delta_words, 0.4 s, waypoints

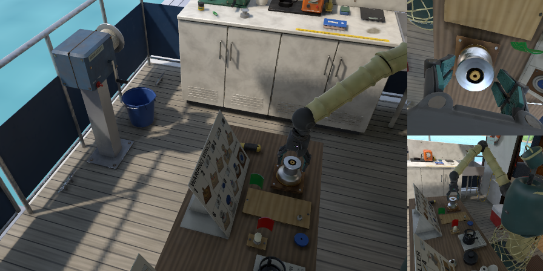R 366 1025 949, -1 100 0, -93 -1 38, 88. Camera 1960, 0 68 74, 100 0 0

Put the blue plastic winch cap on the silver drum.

R up 24 near 2 tipaway 0
